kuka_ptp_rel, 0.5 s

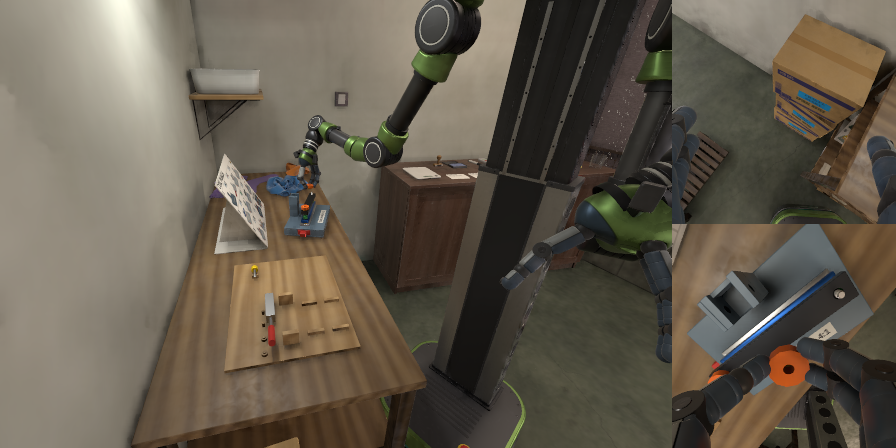R joints 93 21 79 41 -105 89, 125 -725 178, 0 0 -100, -99 -14 0, 20, tips 0 -18 144, 12 18 146, -12 21 146. L joints 18 -2 138 52 -104 85, 502 239 382, 64 0 -77, 0 -100 0, 126, tips 0 75 145, 12 -74 147, -12 -74 147. Torso joints 769. Base. Camera 890 239 618, -62 -64 -45, -73 69 2

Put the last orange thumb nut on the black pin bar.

R: PTP_REL {A1 3.16, A2 6.32, A3 -11.61, A4 -1.18, A5 1.21, A6 -7.66}
R: GRIP(4.8)
R: SET_thumb({thumb_x 0.0, thumb_y 7.5, thumb_z -5.7})
R: SET_index({index_x 0.0, index_y -6.2, index_z -3.2})
R: SET_middle({middle_x 0.0, middle_y -6.2, middle_z -3.2})
L: PTP_REL {A1 0.15, A2 0.04, A3 -0.11, A4 0.11, A5 -0.04, A6 -0.08}
